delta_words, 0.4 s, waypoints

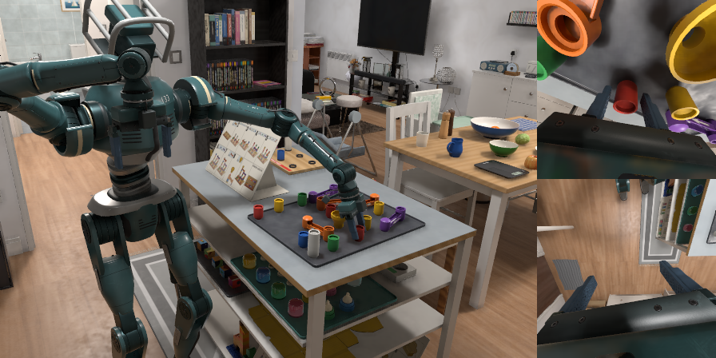R -281 348 986, 0 100 0, 74 0 67, 110. L 313 746 1369, 28 94 -18, 56 -1 83, 52. Base. Camera 779, 0 38 93, 100 -1 0

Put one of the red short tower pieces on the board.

L right 0 close 28
